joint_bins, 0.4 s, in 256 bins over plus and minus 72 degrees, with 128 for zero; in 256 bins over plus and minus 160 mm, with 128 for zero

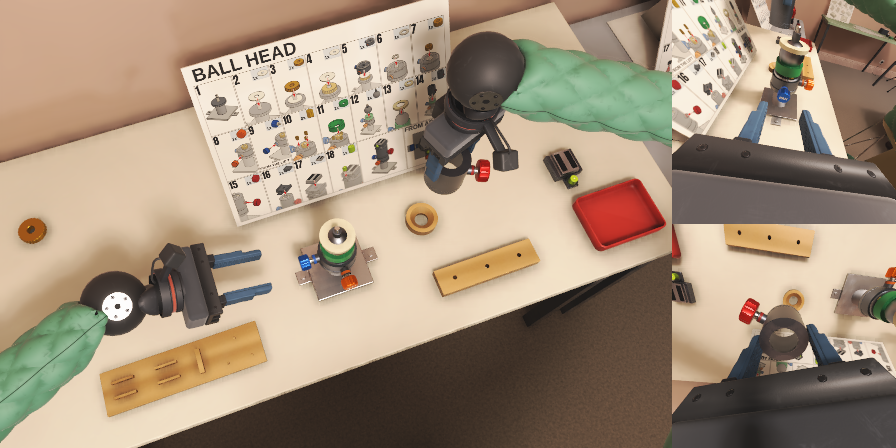R joints 100 48 -79 117 104 -102 -133, 649 -173 192, 0 1 -100, -42 91 1, 61. L joints 96 73 -101 132 145 -29 117, 577 146 108, 8 -94 -34, -100 -8 0, 45. Torso joints 464. Camera 295 99 950, 36 -10 -93, -26 -97 0

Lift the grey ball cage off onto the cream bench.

125 139 124 126 122 130 143 113 128 128 128 128 128 128 128 105 128
